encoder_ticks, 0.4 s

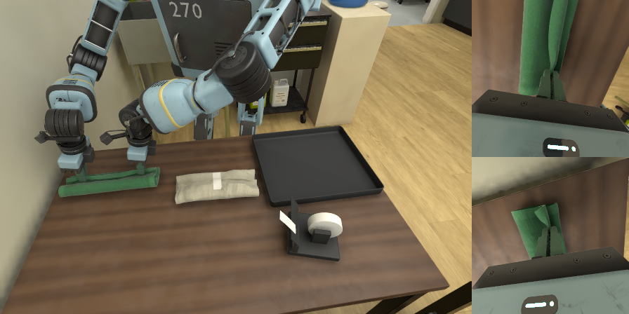R joints 36 31 -37 91 25 -93 -83, 446 -306 32, 8 -20 -98, -92 -40 1, 4. L joints 79 -9 -112 70 64 -54 24, 371 -145 35, 9 -21 -97, -92 -38 0, 3. Torso joints 489. Base. Camera 802 310 623, -68 -22 -70, -29 96 -2
2454,2400,1631,3078,2332,991,1107,4,2945,1949,774,2850,2780,1431,2320,3,489,0,0,2048

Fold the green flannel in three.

2455,2399,1631,3075,2332,991,1106,19,2944,1949,773,2849,2781,1432,2318,13,489,0,0,2048
